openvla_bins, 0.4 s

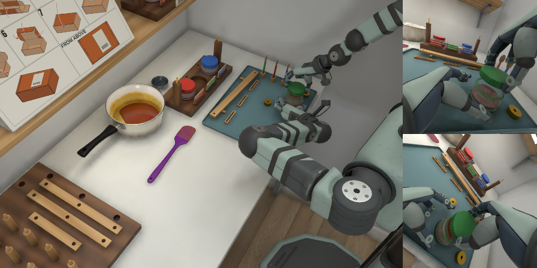R 342 -166 1326, -3 65 76, -86 -41 32, 56, tips 13 5 105, 20 74 105, 5 74 105, -9 36 47. L 327 -110 1342, 23 -40 88, 96 24 -15, 81, tips 13 8 104, 20 -86 106, 5 -86 105, -8 -34 55. Base. Camera 971, 3 -65 -76

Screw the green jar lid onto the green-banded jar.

128 128 128 128 128 128 132 128 128 128 128 128 128 128 128 128 128 128 128 135 117 151 128 128 128 255 128 128 128 128 128 128 128 128 128 128 128 128 128 128 128
